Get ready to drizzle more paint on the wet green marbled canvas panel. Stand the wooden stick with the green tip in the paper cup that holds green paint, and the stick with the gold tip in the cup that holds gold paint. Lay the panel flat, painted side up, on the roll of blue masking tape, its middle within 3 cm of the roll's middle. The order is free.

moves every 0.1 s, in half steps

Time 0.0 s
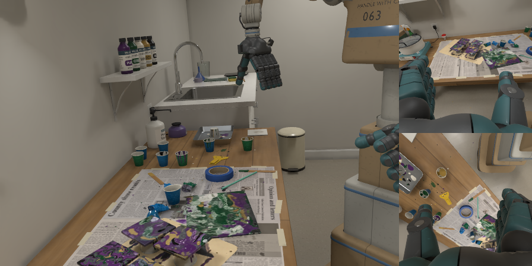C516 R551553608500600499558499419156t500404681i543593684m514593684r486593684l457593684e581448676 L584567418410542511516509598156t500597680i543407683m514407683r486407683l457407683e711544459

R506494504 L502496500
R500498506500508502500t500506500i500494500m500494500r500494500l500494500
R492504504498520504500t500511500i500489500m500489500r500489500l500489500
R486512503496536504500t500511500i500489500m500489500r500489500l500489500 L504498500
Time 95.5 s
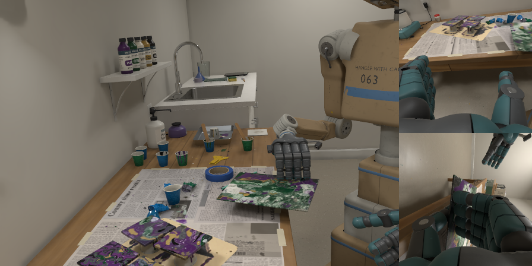C516 R564619514486538409494407463000t500467680i543486663m514486663r486486663l457486663e641612619 L584620418410542511516508598156t500597680i543407683m514407683r486407683l457407683e712596458

R500496502498500502500
hold
hold
R493498520500502502500
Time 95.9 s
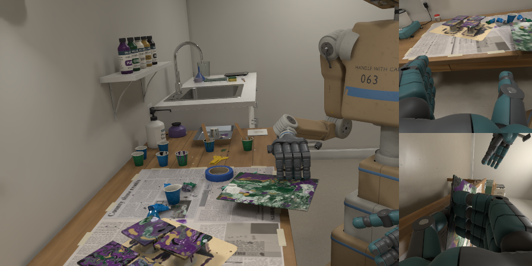C516 R564619514486537408494407463000t500467680i543486663m514486663r486486663l457486663e641612619 L584620418410542511516508598156t500597680i543407683m514407683r486407683l457407683e712596458

R482498539500504502500
R476496553500506502500
R471498561500508502500
R469498565500508500500
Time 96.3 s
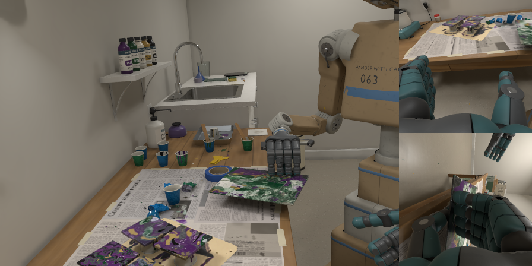C516 R558619526482538409493407463000t500467680i543486663m514486663r486486663l457486662e636609633 L584620418410542511516508598156t500597680i543407683m514407683r486407683l457407683e712596458

R465496566500508502500
R463498568502508502500
R465498566500508502500
R465496566500508502500
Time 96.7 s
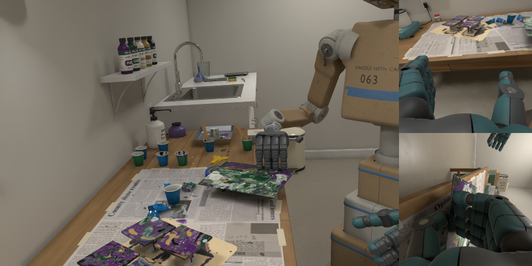C516 R550619540477539411490408463000t500467680i543486662m514486663r486486662l457486662e628601653 L584620418410542511516508598156t500597680i543407683m514407683r486407683l457407683e712596458

R465496566500508502500
R463496566500508502500
R465498566500506502500
R465496566500506502500
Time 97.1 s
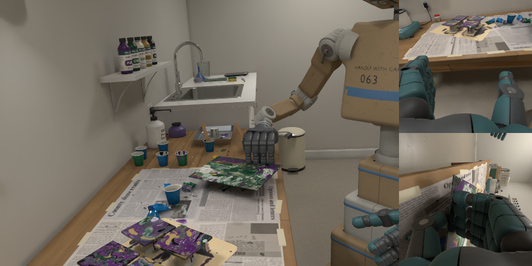C516 R542618555474539412489408462000t500467680i543486662m514486662r486486662l457486662e620587669 L584620418410542511516508598156t500597680i543407683m514407683r486407683l457407683e712596458

R465498566502508502500
R465498564502508502500
R465498562500508502500
R467500561500508502500
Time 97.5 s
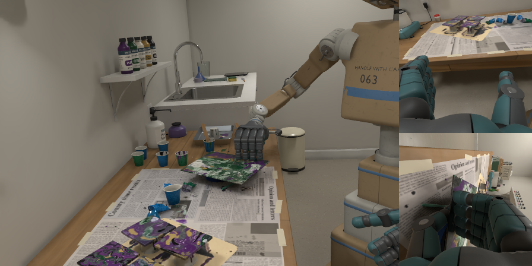C516 R534619569469540414486409462000t500467680i543486662m514486662r486486662l457486662e614574679 L584620418410542511516509598156t500597680i543407683m514407683r486407683l457407683e711596458

R469504557500506502500
R478508543502504500500
R485510529506504500500
R493512516508502498500
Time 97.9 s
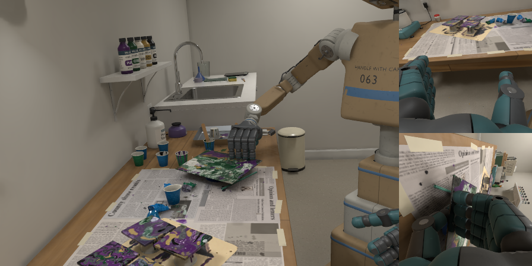C516 R529621577467543416485410460000t500467680i543486662m514486662r486486662l457486662e612567683 L584620418410542511516509598156t500597680i543407683m514407683r486407683l457407683e711596458

R498512508508502498500
R500504502
hold
hold
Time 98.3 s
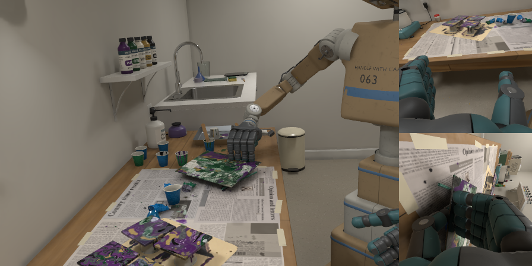C516 R528623578467546418483411457000t500467680i543486662m514486662r486486662l457486662e611567683 L584620418410542511516509598156t500597680i543407683m514407683r486407683l457407683e711596458

hold
hold
R504496498
hold
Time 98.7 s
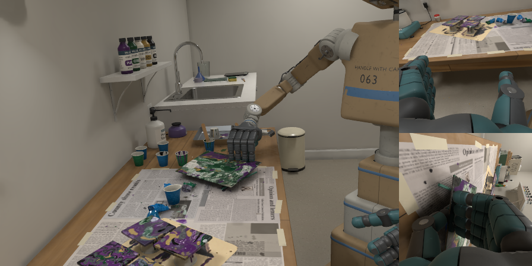C516 R529623578467546418483411457000t500467680i543486662m514486662r486486662l457486662e611567682 L584620418410542511516509598156t500597680i543407683m514407683r486407683l457407683e711596458

hold
hold
hold
R502498500
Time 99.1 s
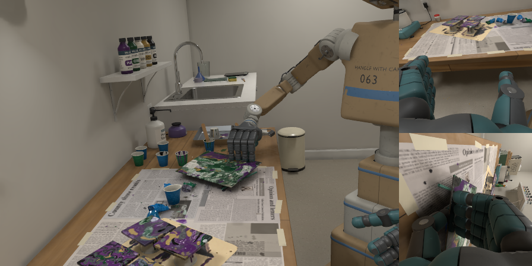C516 R529623578467546418483411457000t500467680i543486662m514486662r486486662l457486662e612568682 L584620418410542511516509598156t500597680i543407683m514407683r486407683l457407683e711596458

R502500500
R502500500
R502500500
R502500500500498500500
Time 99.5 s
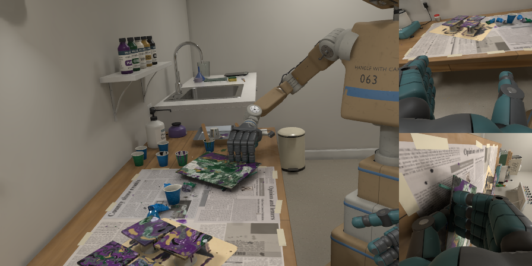C516 R528625578467546418483411457000t500467680i543486662m514486662r486486662l457486662e612569682 L584620418410542511516509598156t500597680i543407683m514407683r486407683l457407683e711596458

R502500500
hold
hold
hold
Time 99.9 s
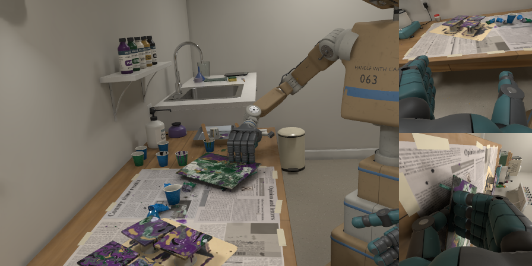C516 R528625577468546417483411457000t500467680i543486662m514486662r486486662l457486662e612569681 L584620418410542511516509598156t500597680i543407683m514407683r486407683l457407683e711596458

R504496500
R502498496
R502498492
R502498492
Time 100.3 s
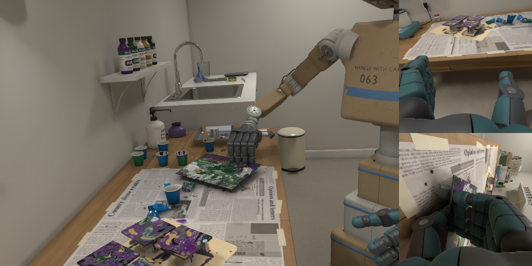C516 R528625576468546417483411457000t500467680i543486662m514486662r486486662l457486662e612571681 L584620418410542511516509598156t500597680i543407683m514407683r486407683l457407683e711596458

R502498494
hold
hold
hold
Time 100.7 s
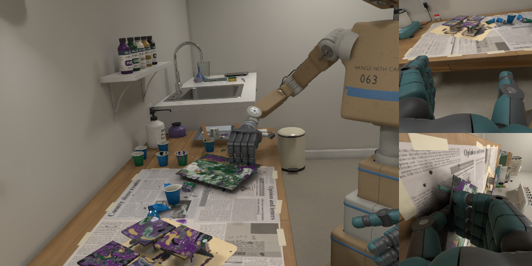C516 R528626576468546417483411457000t500467680i543486662m514486662r486486662l457486662e612572680 L584620418410542511516509598156t500597680i543407683m514407683r486407683l457407683e711596458

Rt500499500i500509507m500509507r500509507l500509507
Ri500510507m500510507r500510507l500510507
Ri500510507m500510507r500510507l500510507
Rt500501500i500510506m500510506r500510506l500510506
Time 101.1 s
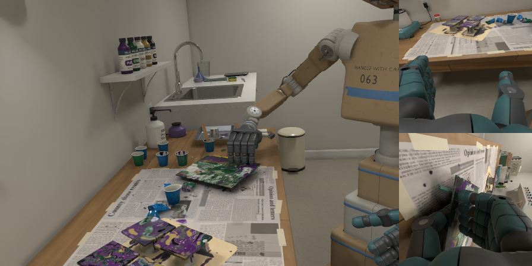C516 R528626576468546417483411457004t500466680i543496669m514496669r486496669l457496669e612572680 L584620418410542511516509598156t500597680i543407683m514407683r486407683l457407683e711596458

Rt500502500i500507505m500507505r500507505l500507505
Rt500503500i500502503m500502503r500502503l500502503
Ri500499502m500499502r500499502l500499502
Ri500499502m500499502r500499502l500499502
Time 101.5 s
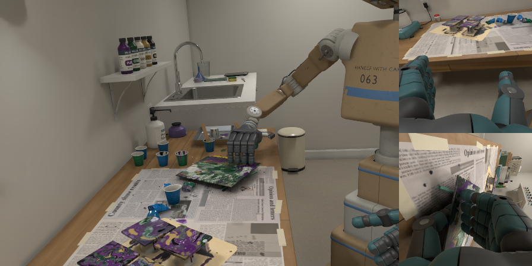C516 R528626576467546417483411457006t500468680i543500674m514500674r486500674l457500674e612572680 L584620418410542511516509598156t500597680i543407683m514407683r486407683l457407683e711596458

Ri500501502m500501502r500501502l500501502
Rt500501500i500502503m500502503r500502503l500502503
Rt500499500i500502503m500502503r500502503l500502503
Rt500498500i500503503m500503503r500503503l500503503
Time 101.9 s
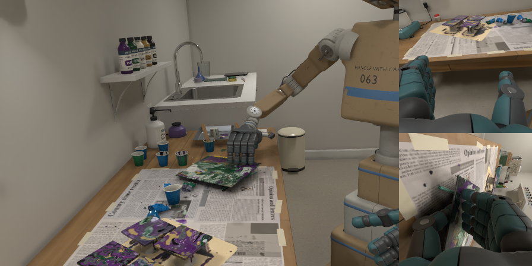C516 R528626576467546417483411457008t500468680i543502677m514502677r486502677l457502677e612572680 L584620418410542511516509598156t500597680i543407683m514407683r486407683l457407683e711596458

Rt500497500i500503503m500503503r500503503l500503503
R506496508t500496500
R511494521t500497499
R515494533t500499499
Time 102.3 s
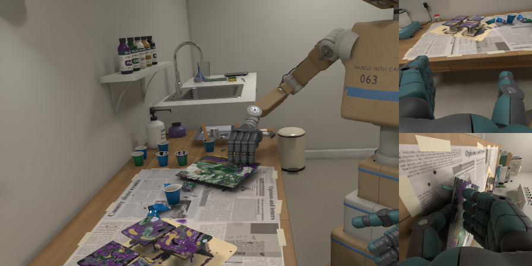C516 R530625579468546417483411457014t500465680i543505680m514505680r486505680l457505680e613569682 L584620418410542511516509598156t500597680i543407683m514407683r486407683l457407683e711596458

R518494539t500501499
R518492543t500504500
R518492543t500506500
R518494541t500508501
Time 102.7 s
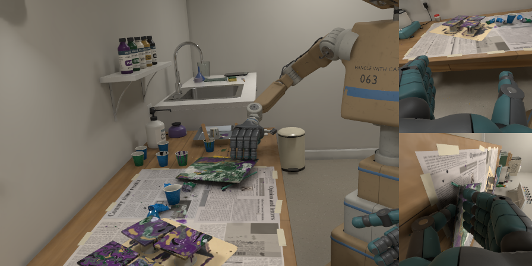C516 R533625588468546418483411457011t500468680i543505680m514505680r486505680l457505680e614559688 L584620418410542511516509598156t500597680i543407683m514407683r486407683l457407683e711596458

R518494539t500507501
R511494525
R506496508t500500501
Rt500496500
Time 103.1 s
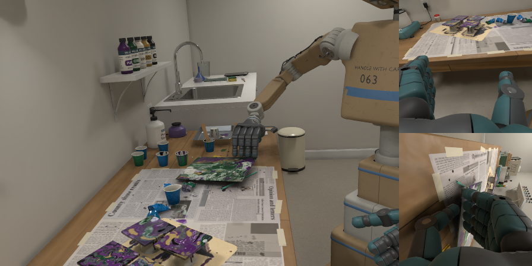C516 R535625592468546417483411457007t500471681i543505680m514505680r486505680l457505680e614553690 L584620418410542511516509598156t500597680i543407683m514407683r486407683l457407683e711596458

Rt500491499
R502494500t500491498
Rt500492498
Rt500495498
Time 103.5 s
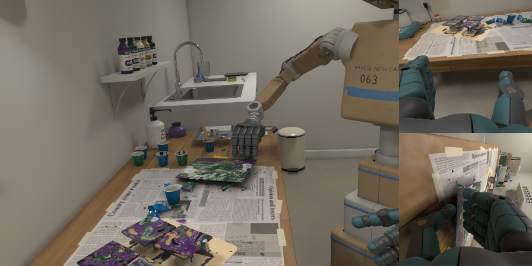C516 R535625592468546417483411457016t500463680i543505680m514505680r486505680l457505680e614553690 L584620418410542511516509598156t500597680i543407683m514407683r486407683l457407683e711596458

Rt500499499
Rt500505500
Rt500505501i500501500m500501500r500501500l500501500
R504500500506500496500
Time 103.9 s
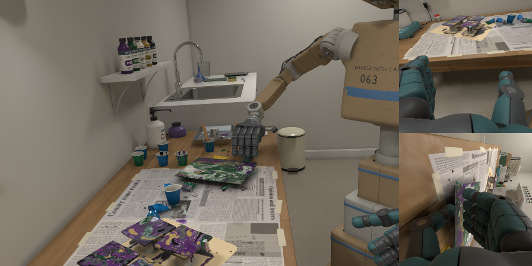C516 R535625592468547418483412456014t500465680i543505680m514505680r486505680l457505680e614553690 L584620418410542511516509598156t500597680i543407683m514407683r486407683l457407683e711596458

R502506498514500495500t500503501
R502506496516500495500i500501501m500501501r500501501l500501501
R500506498516500493500
R502504500516500495500
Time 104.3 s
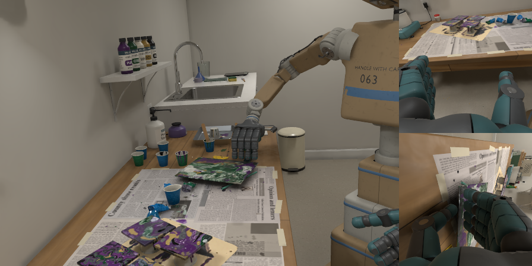C516 R535627591470556423479417448013t500467680i543506680m514506680r486506680l457506680e611552690 L584620418410542511516509598156t500597680i543407683m514407683r486407683l457407683e711596458

R502502504514500497500
R506498510508500496500
R509496516
R511494523
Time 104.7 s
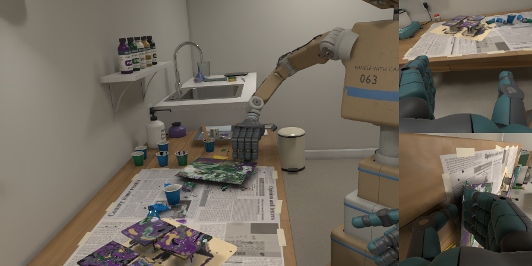C516 R535628593472562427477422442013t500467680i543506681m514506681r486506681l457506681e609547690 L584620418410542511516509598156t500597680i543407683m514407683r486407683l457407683e711596458

R511492525
R509492516
hold
hold
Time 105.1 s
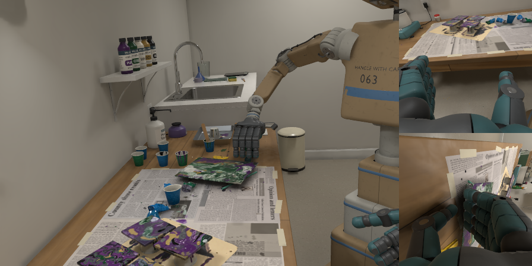C516 R537627596472562427477422442013t500467680i543506681m514506681r486506681l457506681e608542692 L584620418410542511516509598156t500597680i543407683m514407683r486407683l457407683e711596458

hold
R502490502 L502490500
R502478502e502490500 L502480500e494484500
R504466500e506482500 L502468500e494468502
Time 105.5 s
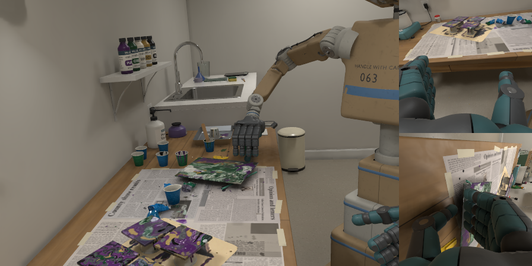C516 R537624596472562427477421442013t500467680i543506681m514506681r486506681l457506681e608540692 L584617418410542511516509598156t500597680i543407683m514407683r486407683l457407683e711595458

R504456500e506472500 L502456500e494460502
R502446502e498454502 L504448500e496456498
R502440502500500502500e494444502 L504442500e496454496
R502448502e498456500 L502450498e494456498
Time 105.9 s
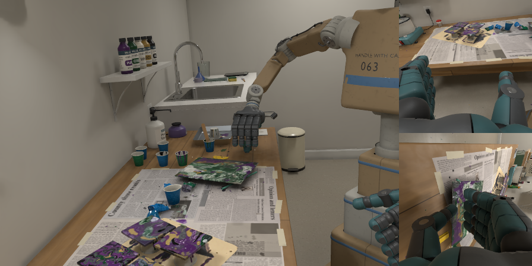C516 R537615596471562427477421442013t500467680i543506681m514506681r486506681l457506681e608530692 L584607418410542511516509598156t500597680i543407683m514407683r486407683l457407683e712585458

R504456502e502468500 L502458498e494460500
R502456500e502468500 L502458500e494462502
R504456500e500466500 L502458500e496462502
R504458500e502472498 L504462500e494462502
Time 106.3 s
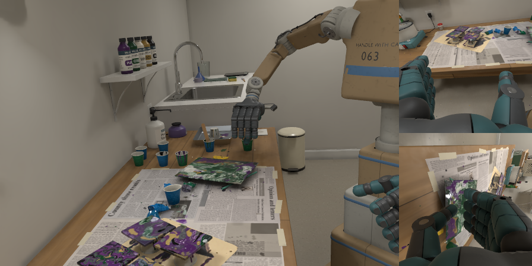C516 R537606596471562427478421443013t500467680i543506681m514506681r486506681l457506681e608521692 L584598418410542511516509598156t500597680i543407683m514407683r486407683l457407683e711576458

R502456502e502468500 L504460500e494460502
R502454502e500464500 L502456500e494458500
R504456502e500466500 L502456500e494460500
R504458500e502470498 L504458500e494462500
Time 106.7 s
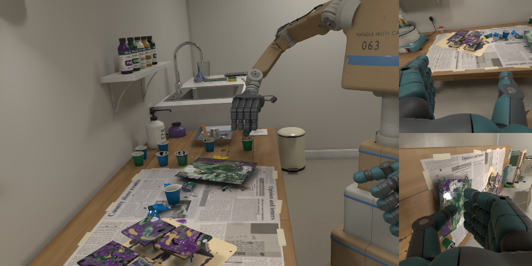C516 R537596597471562427478421442013t500467680i543506681m514506681r486506681l457506681e609513692 L584588418410542511516509598156t500597680i543407683m514407683r486407683l457407683e711567458

R502456500e502468498 L504460500e494460500
R502462500e506478498 L502464498e492462502
R504474502e510494496 L502476500e492468504
hold
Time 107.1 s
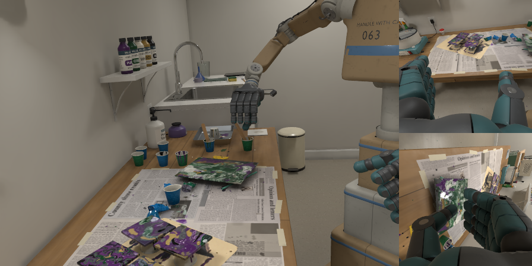C516 R537590597471562427478421443013t500467680i543506681m514506681r486506681l457506681e610507692 L584582418410542511516509598156t500597680i543407683m514407683r486407683l457407683e711559459

L504496500
hold
hold
hold
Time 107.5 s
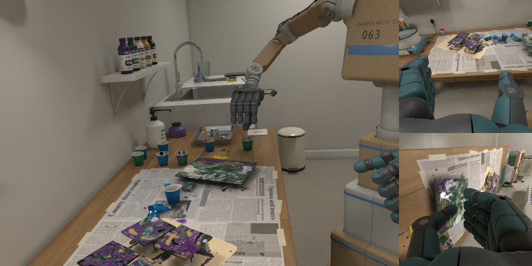C516 R537590597471562427478421443013t500467680i543506681m514506681r486506681l457506681e610508692 L584583418410542511516508598156t500597680i543407683m514407683r486407683l457407683e711559459

Rt500506500i500516503m500516503r500516503l500516503
Rt500501500i500520503m500520503r500520503l500520503
Rt500494500i500525502m500525502r500525502l500525502
Rt500487500i500516500m500516500r500516500l500516500
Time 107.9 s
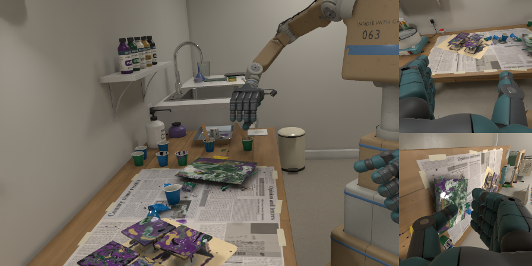C516 R537590597471562427478421443036t500467680i543528684m514528684r486528684l457528684e610507692 L584582418410542511516509598156t500597680i543407683m514407683r486407683l457407683e711559459

Rt500482500i500517500m500517500r500517500l500517500
Rt500480500i500519500m500519500r500519500l500519500
Rt500481500i500521500m500521500r500521500l500521500
Rt500486500i500516500m500516500r500516500l500516500
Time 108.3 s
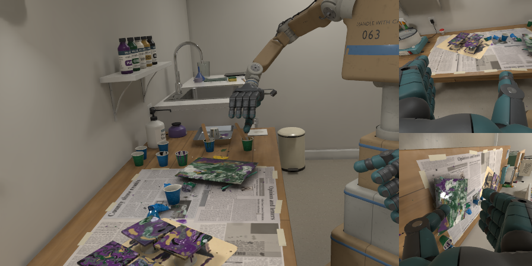C516 R537590597471562427478421443072t500449681i543547684m514547684r486547684l457547684e610507692 L584582418410542511516509598156t500597680i543407683m514407683r486407683l457407683e711559459

hold
hold
hold
hold
